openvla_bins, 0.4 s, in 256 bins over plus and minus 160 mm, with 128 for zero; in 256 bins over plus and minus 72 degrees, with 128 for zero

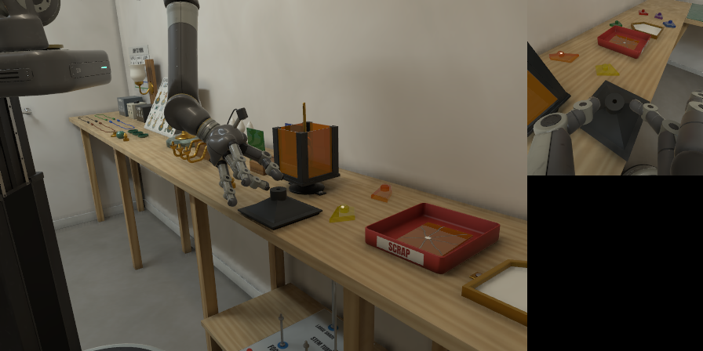R 10 6 987, 77 61 -20, -45 28 -85, 51, tips 0 -38 176, 30 122 159, 0 36 178, -30 125 157. Base. Camera 382, -6 -96 -29

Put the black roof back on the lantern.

140 148 129 128 128 128 62 128 132 128 128 128 128 128 124 128 128 128 128 128 128 128
